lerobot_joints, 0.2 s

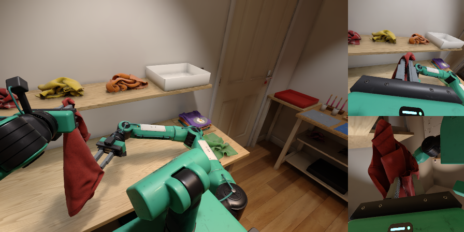R joints 90 22 -76 97 -15 59 -69, 429 118 238, -65 75 -11, -76 -65 1, 32. L joints 151 58 -80 122 92 -69 56, 404 170 505, 88 -41 -21, -42 -91 0, 7. Torso joints 390. Base. Camera -118 170 757, 70 -51 -51, -56 -83 7
{"right_j1.pos": 90.1, "right_j2.pos": 22.1, "right_j3.pos": -76.4, "right_j4.pos": 96.9, "right_j5.pos": -14.5, "right_j6.pos": 58.7, "right_j7.pos": -69.4, "right_grip.pos": 29, "left_j1.pos": 150.9, "left_j2.pos": 57.7, "left_j3.pos": -80.3, "left_j4.pos": 122.4, "left_j5.pos": 92.2, "left_j6.pos": -69.5, "left_j7.pos": 56.3, "left_grip.pos": 7, "t1.pos": 390.3, "forward.pos": 0.0, "left.pos": 0.0, "turn_left.pos": 0.0}

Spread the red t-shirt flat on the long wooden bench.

{"right_j1.pos": 89.4, "right_j2.pos": 17.9, "right_j3.pos": -75.5, "right_j4.pos": 91.4, "right_j5.pos": -13.4, "right_j6.pos": 67.4, "right_j7.pos": -71.4, "right_grip.pos": 29, "left_j1.pos": 150.9, "left_j2.pos": 57.8, "left_j3.pos": -80.2, "left_j4.pos": 122.4, "left_j5.pos": 92.2, "left_j6.pos": -69.5, "left_j7.pos": 56.3, "left_grip.pos": 5, "t1.pos": 390.4, "forward.pos": 0.0, "left.pos": 0.1, "turn_left.pos": 0.0}
